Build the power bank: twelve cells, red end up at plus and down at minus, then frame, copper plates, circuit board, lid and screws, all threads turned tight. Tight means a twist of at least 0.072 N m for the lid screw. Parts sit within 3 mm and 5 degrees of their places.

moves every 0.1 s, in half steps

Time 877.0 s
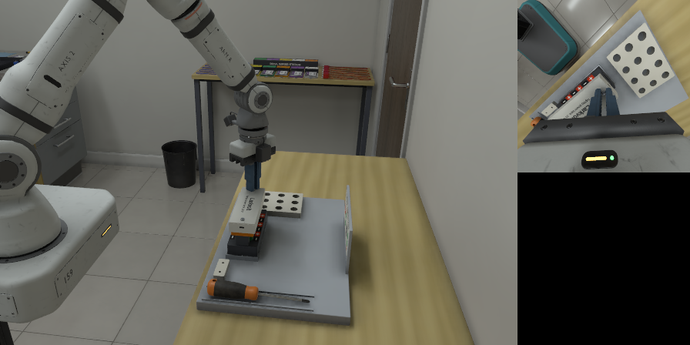C526 R496633501500600500572500569008e443507466

R500500500500536500500
R500500500500538500500
R500500500500554500500
R500500500500582500500
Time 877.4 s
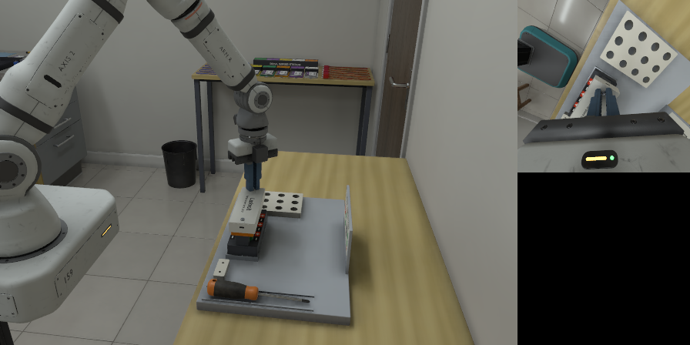C526 R497633501500600500590500543008e443507466

R500500500500604500500
R500500500499614497500
R500500500498614499500
R500500500500614500500
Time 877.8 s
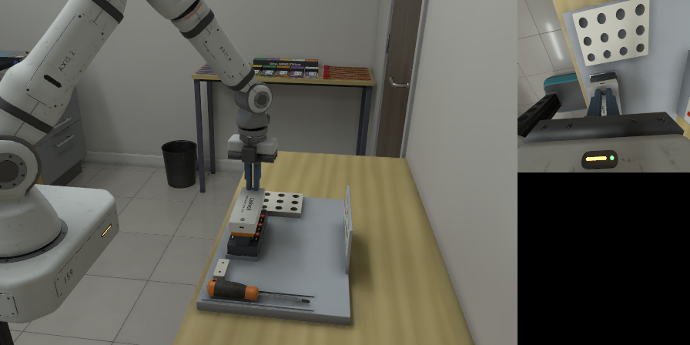C526 R497633501500600500594500467008e443507466

R500500500500590500500
R500500500500546500500
hold
hold
